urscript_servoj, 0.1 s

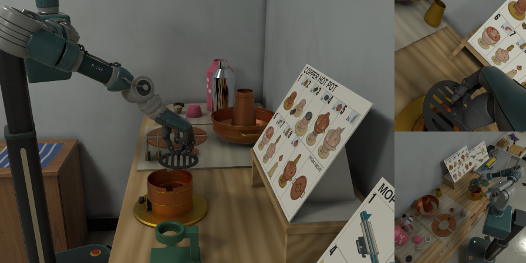R joints 61 118 -92 119 67 -24 29, 320 -498 163, 1 -1 -100, 98 -19 1, 9, tips 15 33 124, 24 54 125, 6 59 125, -10 42 56, -22 41 51. Torso joints 737. Base. Camera -63 -1535 623, 37 86 -34, 92 -40 -1
servoj([1.0726, 2.0514, -1.6129, 2.0800, 1.1723, -0.4174, 0.5038])
rq_move(232)
set_thumb([0.015, 0.033, 0.124])
set_index([0.024, 0.054, 0.125])
set_middle([0.006, 0.059, 0.125])
set_ring([-0.010, 0.042, 0.056])
set_little([-0.022, 0.041, 0.051])
set_torso([0.737])
set_base([0.000, 0.000, 0.0000])

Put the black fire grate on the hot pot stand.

servoj([0.9807, 2.1129, -1.6377, 2.0401, 1.3610, -0.2767, 0.2863])
rq_move(255)
set_thumb([0.016, 0.045, 0.120])
set_index([0.023, 0.048, 0.123])
set_middle([0.006, 0.052, 0.122])
set_ring([-0.011, 0.042, 0.056])
set_little([-0.021, 0.041, 0.051])
set_base([0.000, 0.000, 0.0002])
